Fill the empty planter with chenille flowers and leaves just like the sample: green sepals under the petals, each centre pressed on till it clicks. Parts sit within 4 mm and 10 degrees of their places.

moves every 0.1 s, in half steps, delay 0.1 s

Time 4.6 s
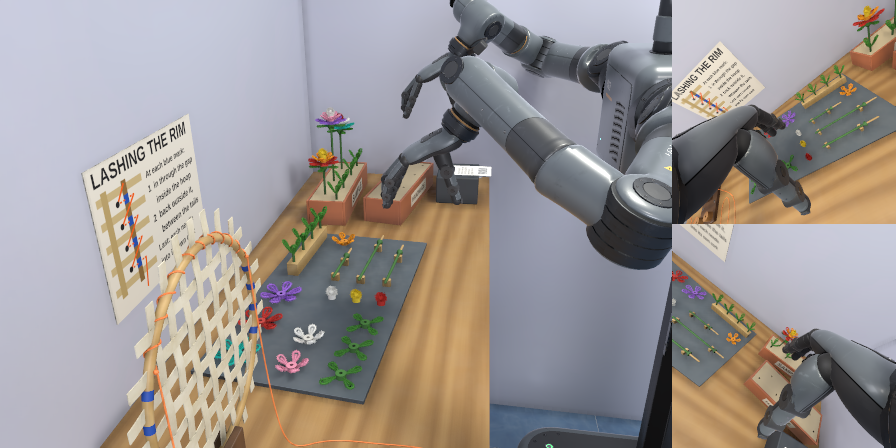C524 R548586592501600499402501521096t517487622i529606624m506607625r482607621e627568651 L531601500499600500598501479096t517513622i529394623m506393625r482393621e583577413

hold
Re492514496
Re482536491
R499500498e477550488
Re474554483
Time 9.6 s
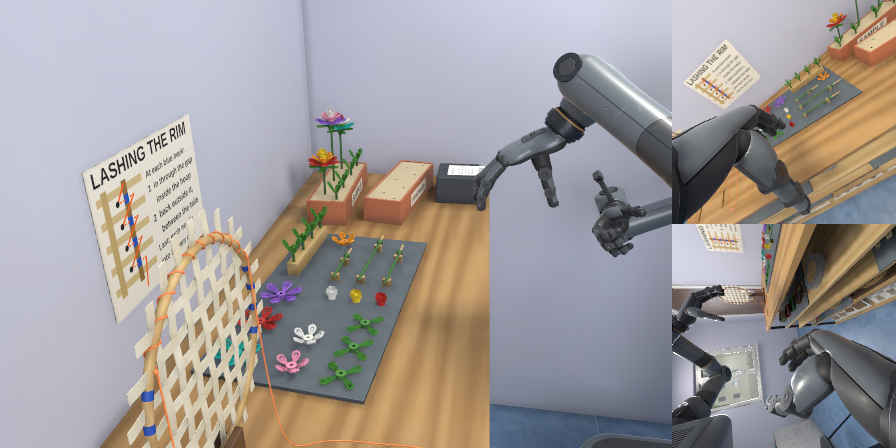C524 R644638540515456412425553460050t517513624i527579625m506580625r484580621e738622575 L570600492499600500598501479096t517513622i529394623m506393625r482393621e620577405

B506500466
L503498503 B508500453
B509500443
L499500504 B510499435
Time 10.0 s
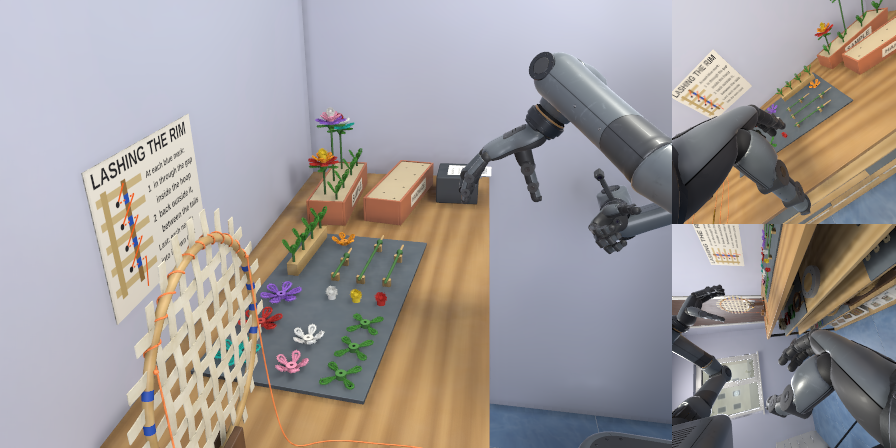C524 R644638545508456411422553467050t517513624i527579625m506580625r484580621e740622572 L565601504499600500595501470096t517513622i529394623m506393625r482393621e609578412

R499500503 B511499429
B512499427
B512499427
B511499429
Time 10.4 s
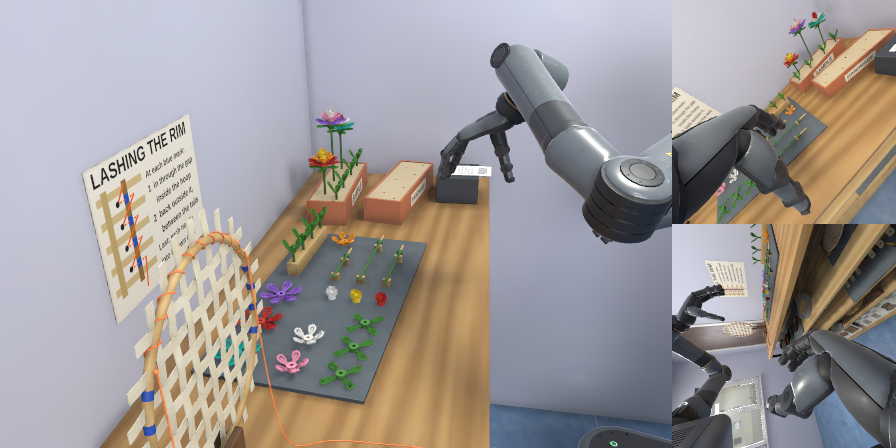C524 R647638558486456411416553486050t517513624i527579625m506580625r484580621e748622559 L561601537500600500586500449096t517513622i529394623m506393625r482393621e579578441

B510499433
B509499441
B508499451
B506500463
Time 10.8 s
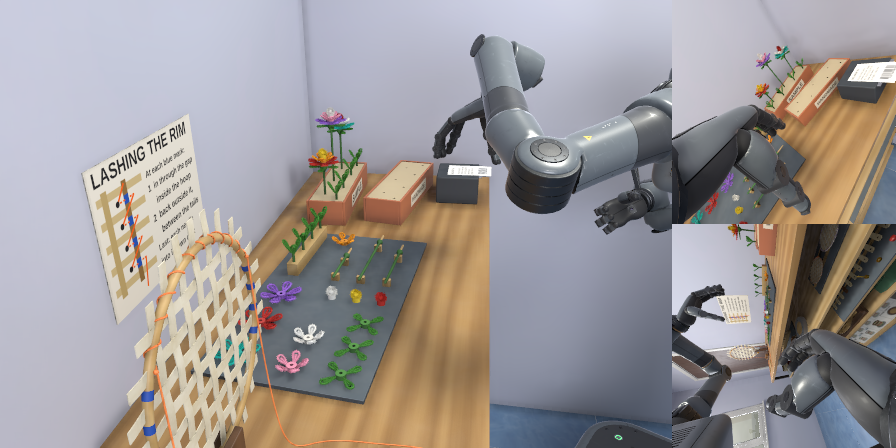C524 R652638567471456415415553501050t517513624i527579625m506580625r484580621e751622551 L564601561500600500575500434096t517513622i529394623m506393625r482393621e566578459

R499500498 B504500476
L501498496 B502500490
L500498494 B507500504
L499500496 B519500520
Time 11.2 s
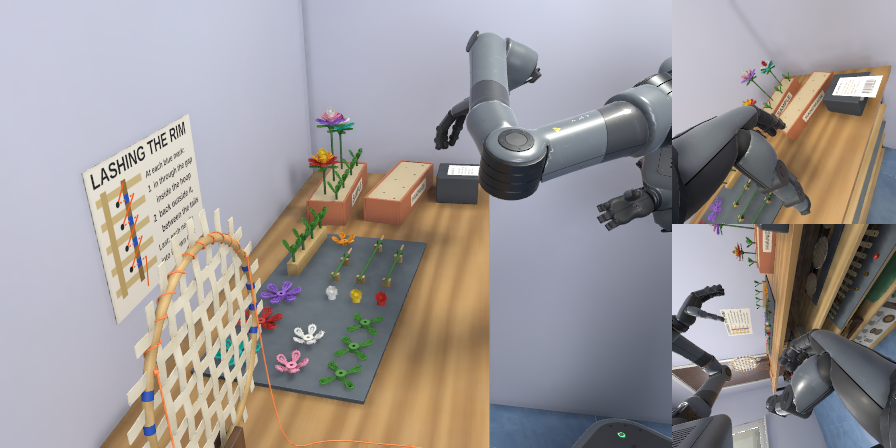C524 R655638570464456418416553508050t517513624i527579625m506580625r484580621e752622547 L566601572500600500570500428096t517513622i529394623m506393625r482393621e561578470

B533501537
L490506507 B545502550
R491502505 L489506504 B553503558
B556503559
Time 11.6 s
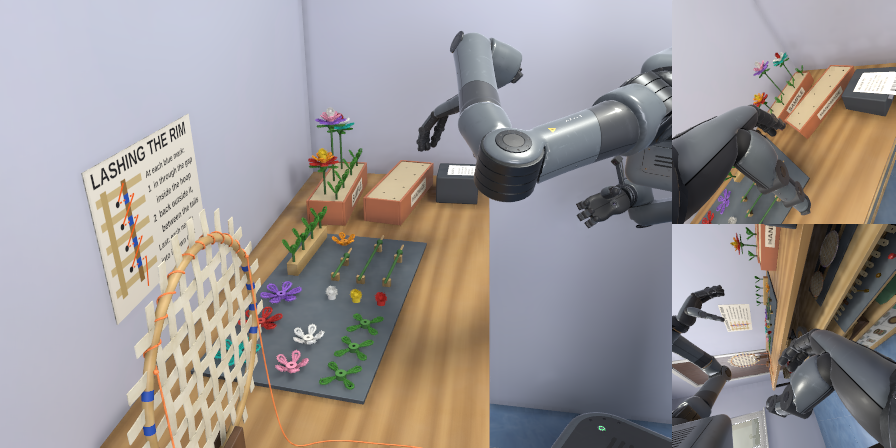C524 R641638576472456415415553500050t517513624i527579625m506580625r484580621e740622563 L553600569499600500576501435096t517513622i529394623m506393625r482393621e557577467

B555503557
B548502550
B538502539
B524501524
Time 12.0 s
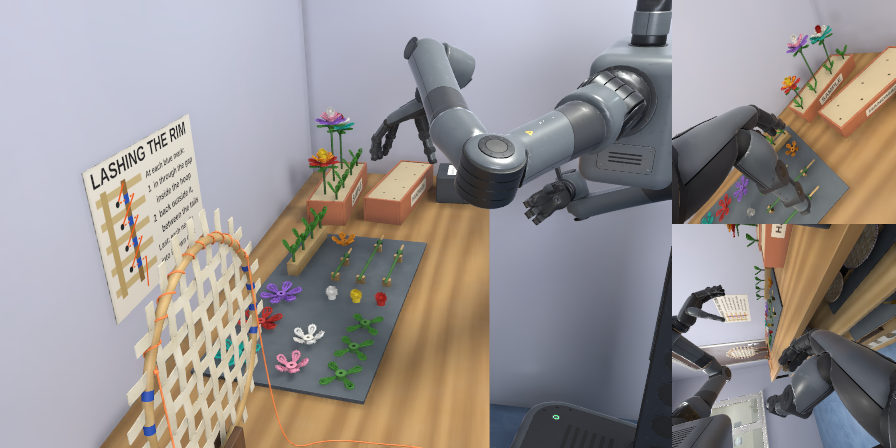C524 R610638584488456411417553484050t517513624i527579625m506580625r484580621e709622591 L525601560500600500587500451096t517513622i529394623m506393625r482393621e549577461

L508496499
hold
hold
hold
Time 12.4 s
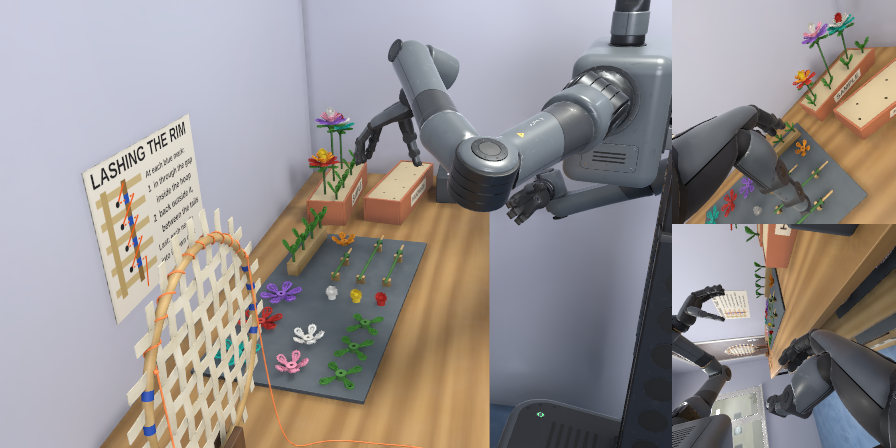C524 R607638585491456411417553482050t517513624i527579625m506580625r484580621e706622593 L522601559500600500588501453096t517513622i529394623m506393625r482393621e548577461

hold
hold
hold
hold
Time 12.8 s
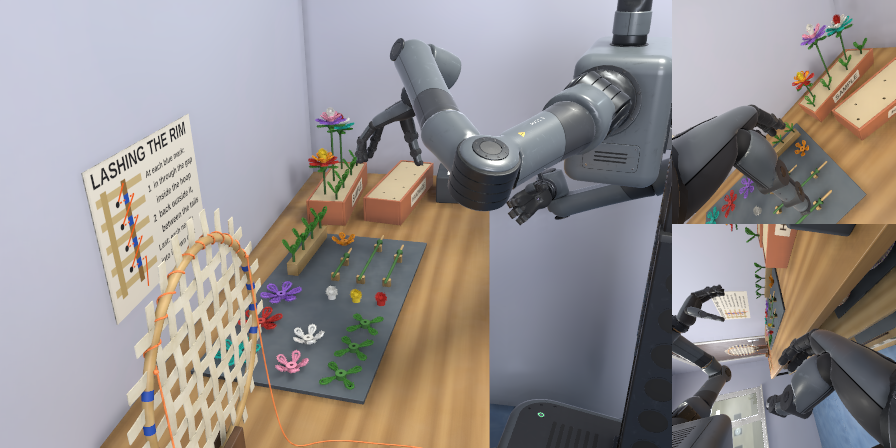C524 R606638585491456411417553482050t517513624i527579625m506580625r484580621e707622593 L522601559500600500588500453096t517513622i529394623m506393625r482393621e548577461

hold
hold
hold
Lm500508500r500502501
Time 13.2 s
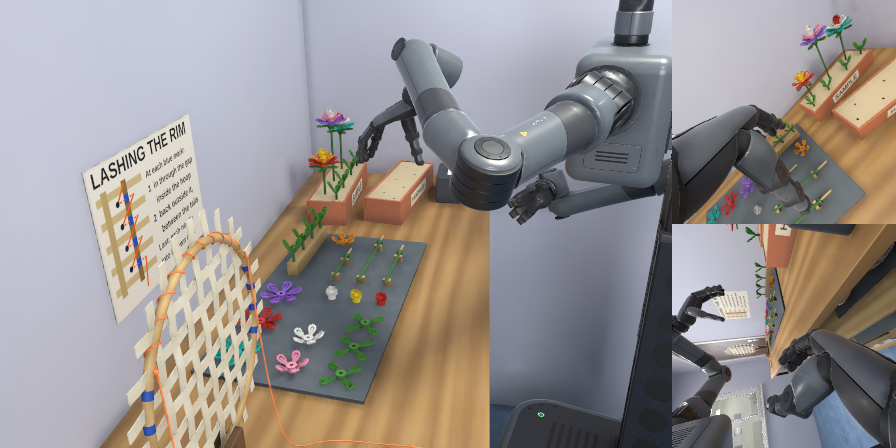C524 R607638585491456411417553482050t517513624i527579625m506580625r484580621e707622593 L522601559500600500588501453096t517513622i529394623m506393625r482393621e548577461

Lm500530495r502525501
Lm500553475r505554485
Li500501500m500552454r505560459
Lm500531457r502539447
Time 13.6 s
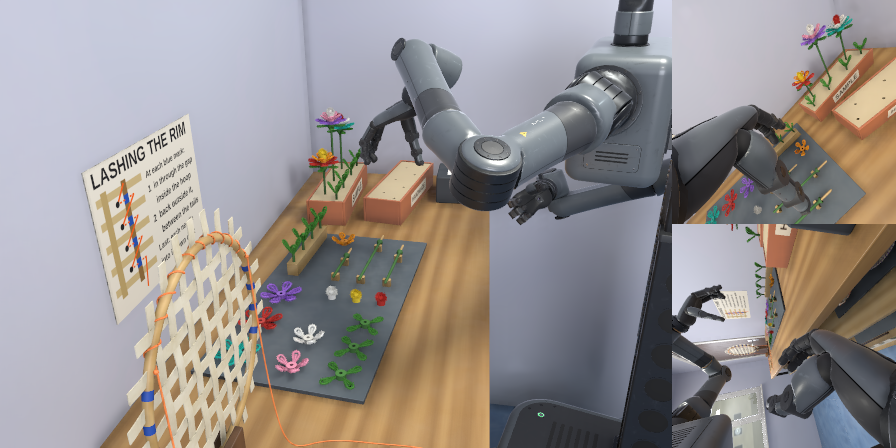C524 R607638585491456411417553482050t517513624i527579625m506580625r484580621e707622593 L522601559500600500588501453081t517513622i529394624m506437610r486434615e548577461

Lm500510475
hold
Lm500501498r500500495
L501498504t500497501i499508501m500500499
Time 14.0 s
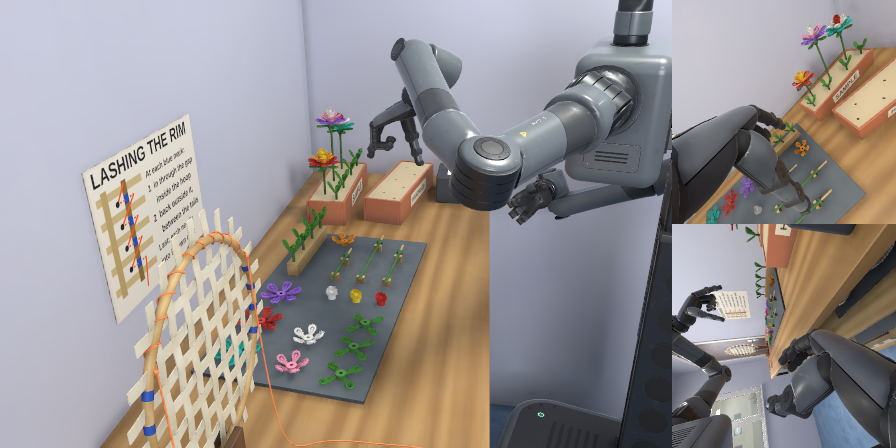C524 R607638585491456411417553482050t517513624i527579625m506580625r484580621e707622593 L522601559500600500588501453071t517513622i529395624m506456576r487459569e548577461

L502494520499496496500t500492502i499514502
L506494538497490490500t500488502i499516498
L510504558496486489500t500489501i499513493
L515520571497484490500t500490497i499511486
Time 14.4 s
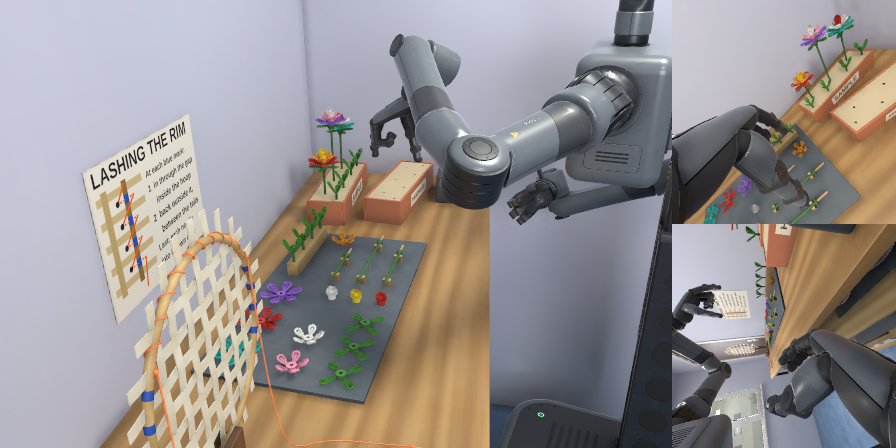C524 R607638585491456411417553482050t517513624i527579625m506580625r484580621e707622593 L523600565504600499590496458053t517503624i527411624m506456575r487459567e541579471

L520548567496478495500t500490492i499511487
L520576550495472497500t500489487i499510492e479524566
L516594518498472501500t500489486i499511497e496518527
L510598484499474504500t500489491i499510499e511524488
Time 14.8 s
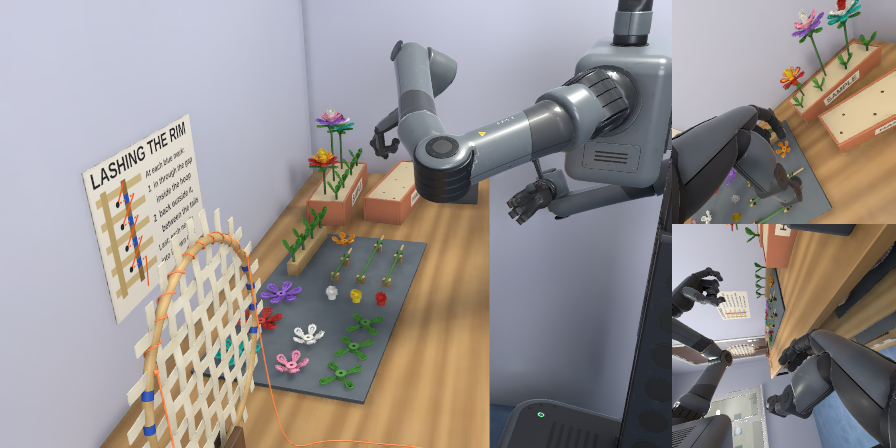C524 R607638585491456411417553482050t517513624i527579625m506580625r484580621e707622593 L527613577509600497596491475032t517489614i526426610m506456575r487459567e536584485

L504596454502476506500t500489495i499506499
L499588437502478506500t500490499i500505500
L495578426500480506500t500495500i500501500
L494568422501482508500t500499499i499505498m500500498r500500498
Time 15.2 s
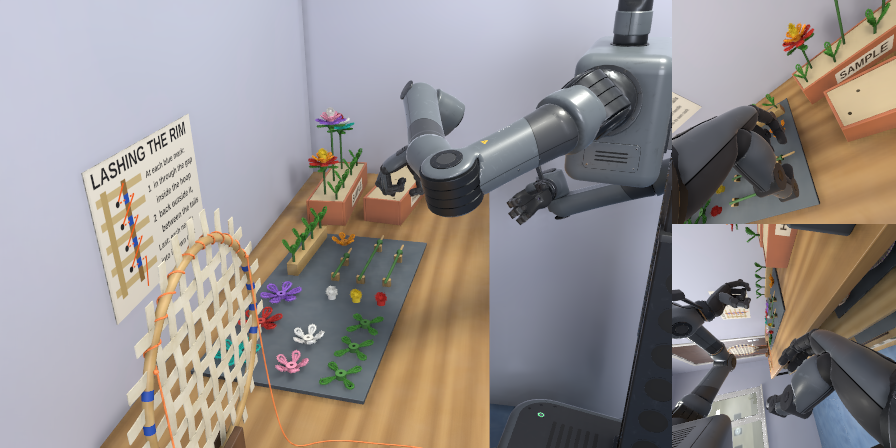C524 R607638585491456411417553482050t517513624i527579625m506580625r484580621e706622593 L527631569506600499599494491016t517478608i526434609m506456575r487459567e540588478

L492552429502486508500t500502500i500501500m500501500r500501500
L493538439502488506500t500498500m500500501
L493526454501490504500t500496500m500500501r500500501
L495516472501494502500
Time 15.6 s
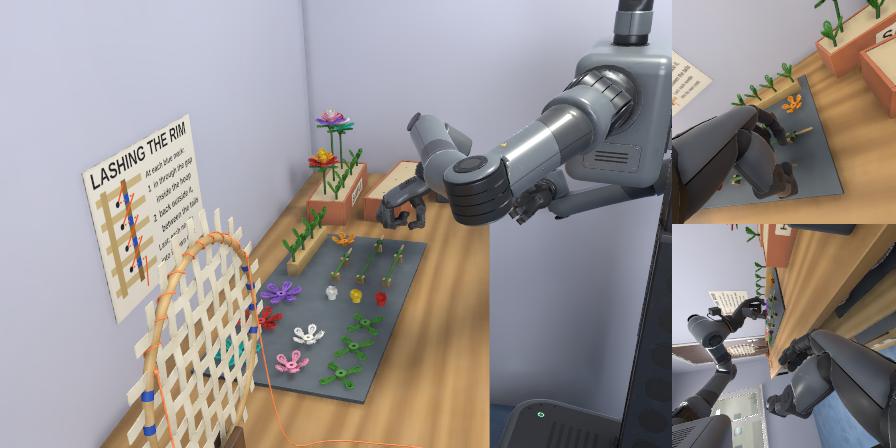C524 R607638585491456411417553482050t517513624i527579625m506580625r484580621e706622593 L525644552500600501600500503013t517476608i526436609m506456575r487460567e549585462

L496508489t501496498i500505498m500500499r500499499
L499502498498498501500t501492497i499509496m500500497r500500497
Lt500499500i500501500m500500499r500501500
Li500496502m500500501r500500501
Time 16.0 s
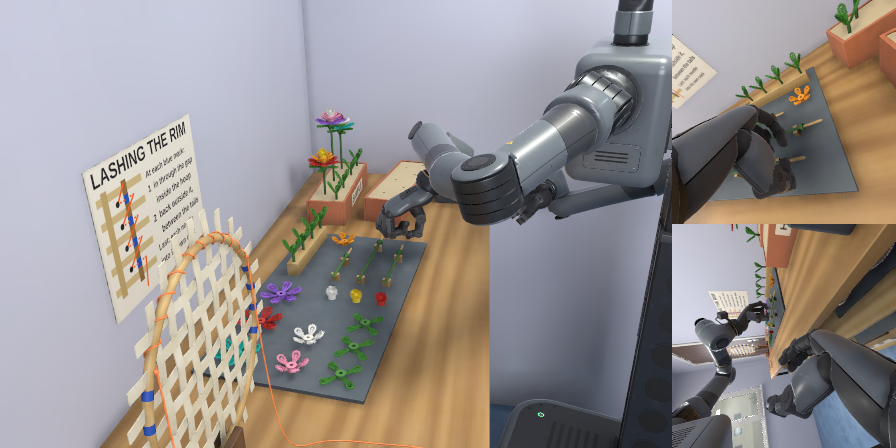C524 R607638585491456411417553482050t517513624i527579625m506580625r484580621e706622593 L525646550499600501600501506006t518470606i525440607m506456574r487459566e549584462

Lt499503502
hold
hold
hold
hold
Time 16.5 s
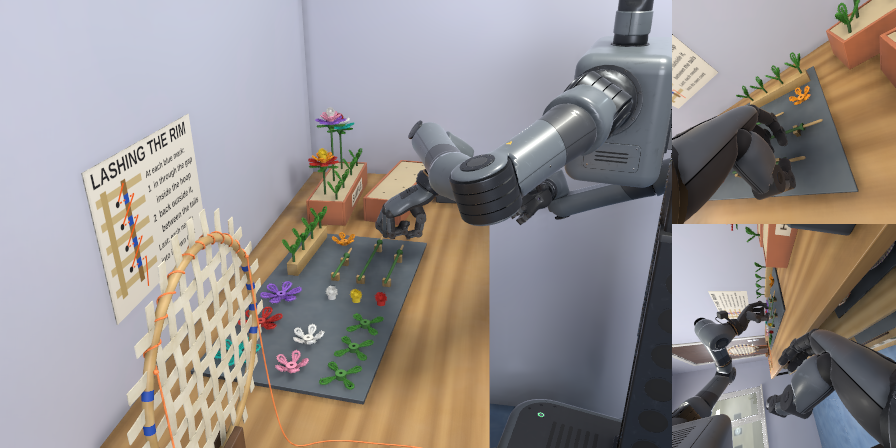C524 R607638585491456411417553482050t517513624i527579625m506580625r484580621e707622593 L525646550499600500600501506008t517471608i525436609m506456575r487460567e549584462

L500512500
L500522500
L500526500
L500524500
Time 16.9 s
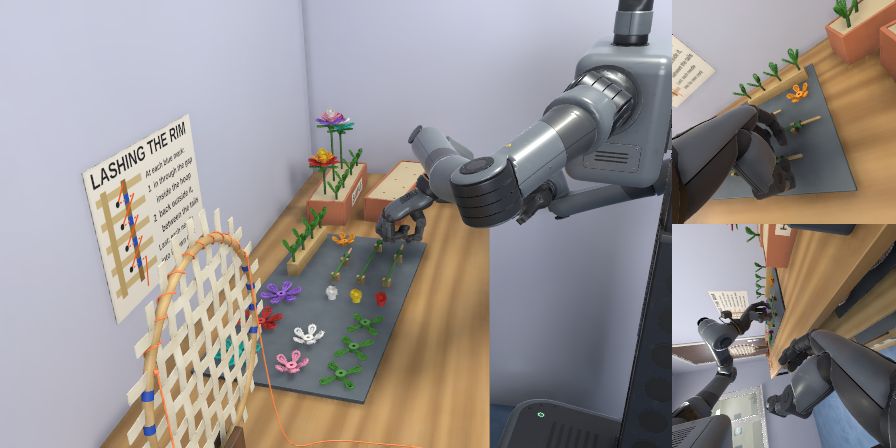C524 R607638585491456411417553482050t517513624i527579625m506580625r484580621e707622593 L525650550499600500600501506008t517471608i525436609m506456575r487460567e549586462

L502518499e506514498
L500512500
L500506500
L500502500
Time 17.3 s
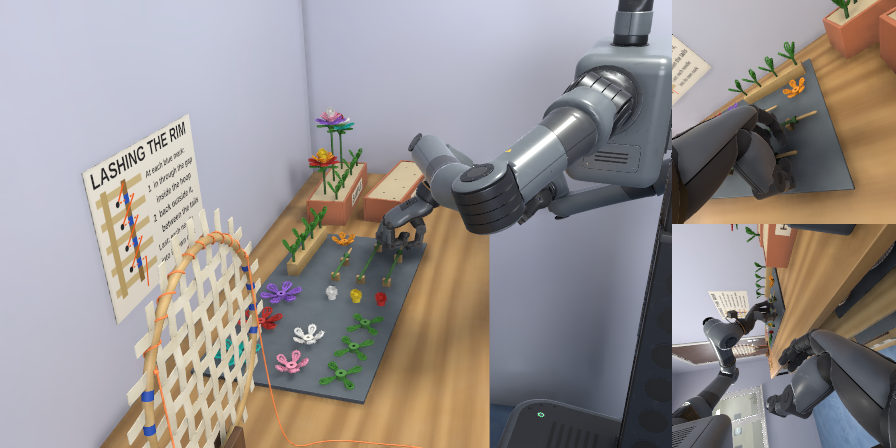C524 R607638585491456411417553482050t517513624i527579625m506580625r484580621e707622593 L525652550499600500600500506008t517471608i525436609m506456575r487460567e550588462

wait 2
Lt500495500i499505500
hold
Li499505500
Lt500498500i499505500
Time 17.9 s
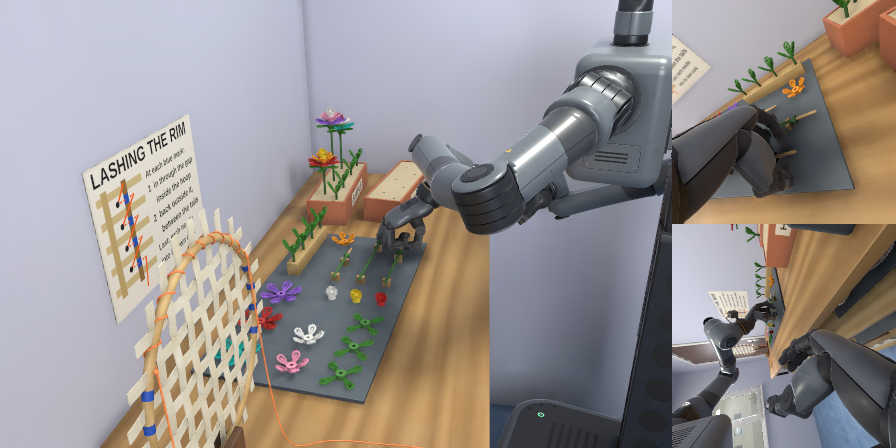C524 R607638585491456411417553482050t517513624i527579625m506580625r484580621e707622593 L525653550499600500600501506002t517467608i525441609m506456575r487460567e550588462

Lt500498500i499505500
Lt500498500i499505500
Lt500497500i499505500
Lt500496500
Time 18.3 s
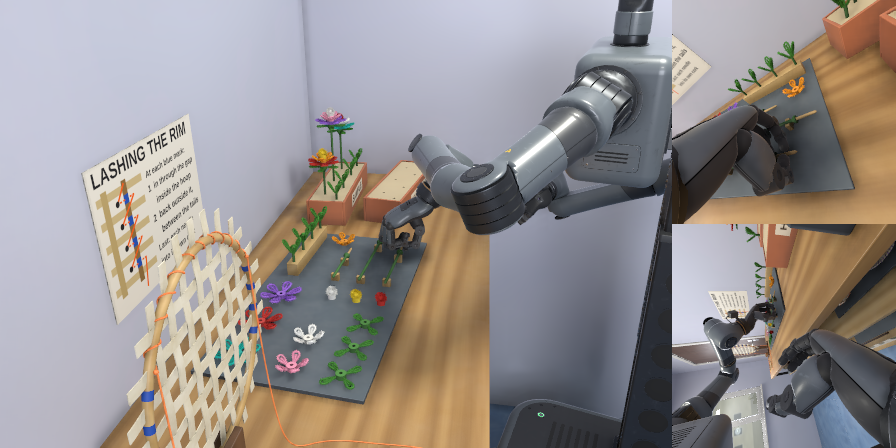C524 R607638585491456411417553482050t517513624i527579625m506580625r484580621e707622593 L525653550499600500600501506000t517465608i525446609m506456575r487460567e550588462

Lt500496500
Lt500501500i500501499
Lt501498498i500505497m500500499r500500499
Lt501494497i499508495m500500497r500500497
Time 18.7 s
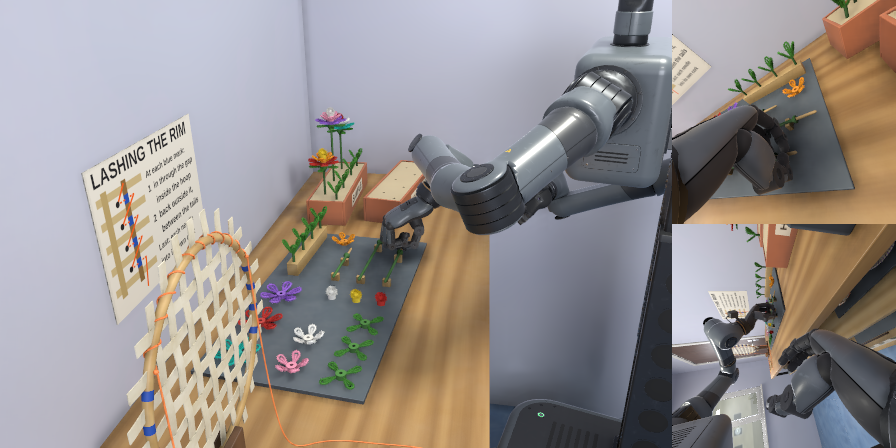C524 R607638585491456411417553482050t517513624i527579625m506580625r484580621e707622593 L525653550499600500600501506000t517463608i524448610m506456575r487460567e550588462

Lt501491496i499509494
Lm500500497r500500497
Lt502491496i499509494m500500497r500500497
Lm500500497r500500497
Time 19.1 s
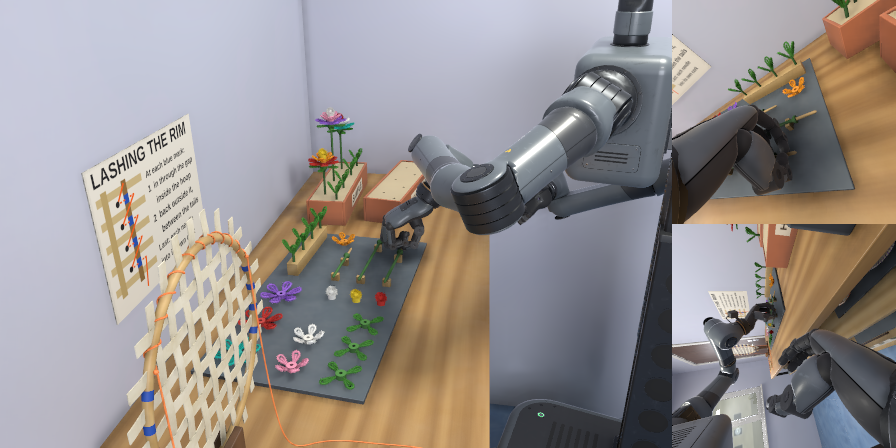C524 R607638585491456411417553482050t517513624i527579625m506580625r484580621e707622593 L525653550499600500600501506000t517462607i524449609m506456572r487460564e550588462

Lm500500497r500500497
hold
Lm500500497r500499497
L500494500
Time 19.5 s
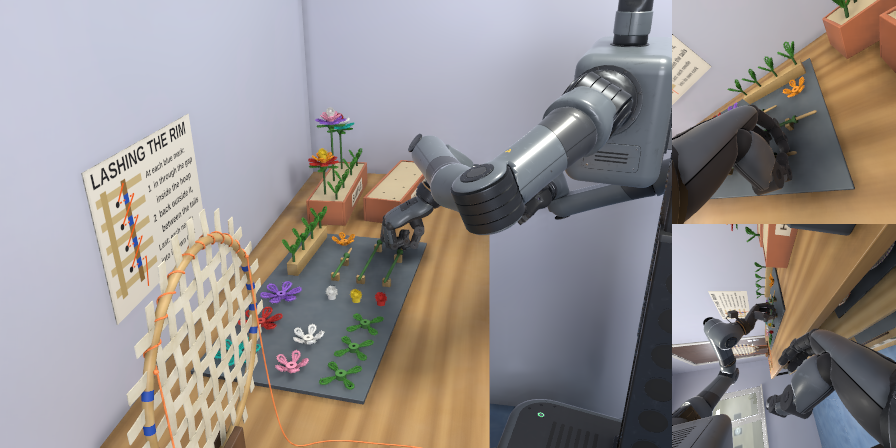C524 R607638585491456411417553482050t517513624i527579625m506580625r484580621e707622593 L525653550499600500600501506000t517462607i524449609m506456568r487459559e550588462

L500484500t502493496m500500497r500499498
L500472500503500501500t502493497i499508495m500500497r500499498
L499464503507496502500m500499498
L494456513516490503500r500499499
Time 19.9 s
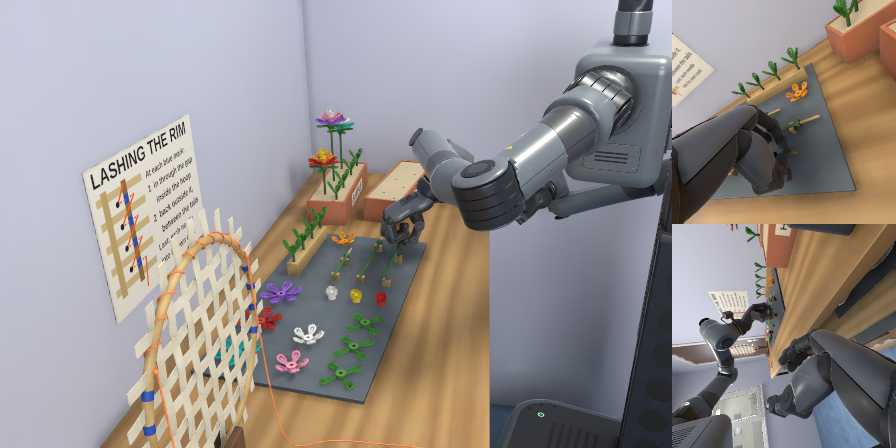C524 R607638585491456411417553482050t517513624i527579625m506580625r484580621e707622593 L525647550498600503600501507000t517462607i524449610m506456564r487458557e550586461

L490448526527484506500
L489440545534480508500t502494497
L491434568539478509500
L492432587539480509500
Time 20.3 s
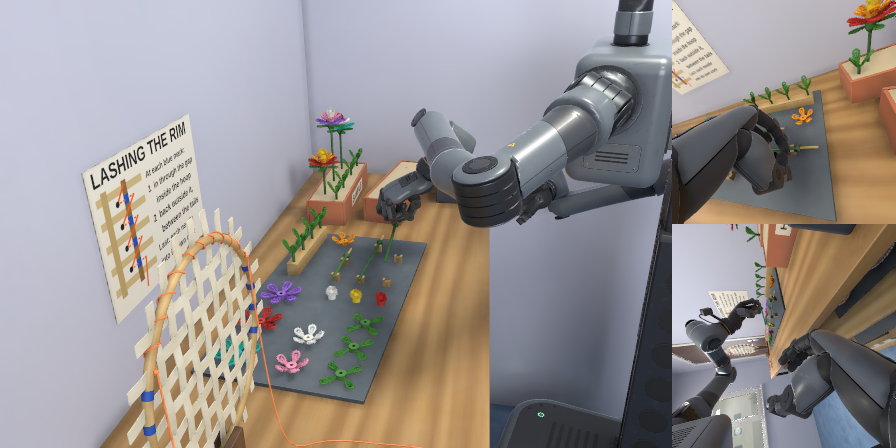C524 R607638585491456411417553482050t517513624i527579625m506580625r484580621e707622593 L522636558492597523598503520000t517462607i524450610m506455564r486457556e549585462

L494434592536482507500
L499438595533484506500e463516579
L504442597532486507500e450478586
L507444601530488509500e448454592
